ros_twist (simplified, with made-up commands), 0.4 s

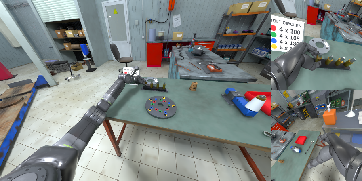R 299 -456 380, 73 41 -55, 39 -91 -15, 96, tips 15 -12 123, 21 106 124, 4 106 125, -13 107 122, -28 104 102. L 753 311 59, 39 -64 -67, -86 -52 0, 14, tips 14 -31 124, 24 -58 126, 6 -61 125, -9 -41 57, -21 -41 52. Base. Head 29 29. Camera 141 43 464, 70 42 -58, 47 -88 -7

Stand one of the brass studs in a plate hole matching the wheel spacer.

right_twist: {linear: {x: 0.000, y: 0.001, z: 0.000}, angular: {x: 0.00, y: 0.00, z: 0.00}}
right_gripper: {position: 0.096}
right_thumb: {thumb_x: 0.000, thumb_y: 0.000, thumb_z: 0.000}
right_index: {index_x: 0.000, index_y: 0.000, index_z: 0.000}
right_middle: {middle_x: 0.000, middle_y: 0.000, middle_z: 0.000}
right_ring: {ring_x: 0.000, ring_y: 0.000, ring_z: 0.000}
right_little: {little_x: 0.000, little_y: 0.000, little_z: 0.000}
left_twist: {linear: {x: -0.084, y: -0.131, z: 0.050}, angular: {x: -0.01, y: 0.02, z: 0.05}}
left_gripper: {position: 0.000}
left_thumb: {thumb_x: 0.000, thumb_y: 0.000, thumb_z: 0.000}
left_index: {index_x: 0.000, index_y: 0.000, index_z: 0.000}
left_middle: {middle_x: 0.000, middle_y: 0.000, middle_z: 0.000}
left_ring: {ring_x: -0.002, ring_y: -0.002, ring_z: -0.001}
left_little: {little_x: -0.001, little_y: -0.004, little_z: -0.003}
cmd_vel: {linear: {x: 0.000, y: 0.000}, angular: {z: 0.000}}
head: {pan: 0.00, tilt: 0.00}
